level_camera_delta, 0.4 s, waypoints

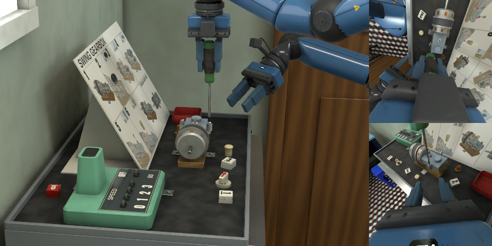R 148 496 1479, -64 54 -55, -65 0 76, 42. L 65 385 1418, 3 100 -3, -99 3 15, 30. Base. Camera 596, 1 35 94, 100 -2 0

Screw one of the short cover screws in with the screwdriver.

R499500500500500500500 L501506500503609496470 B500500500
